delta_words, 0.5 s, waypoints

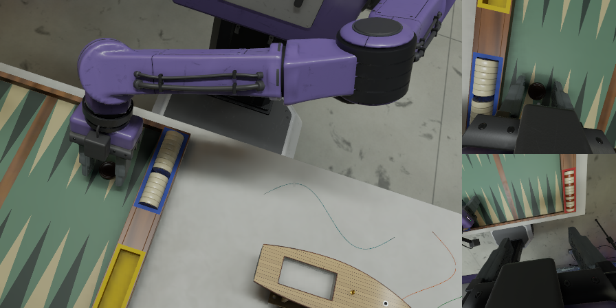R -328 481 396, 0 100 0, -96 0 28, 94. L -103 726 265, -9 94 -32, -96 0 27, 46. Camera 754, 13 91 39, 99 -14 0

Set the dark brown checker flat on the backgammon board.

R right 0 L right 5 up 83 away 16 tipaway 0
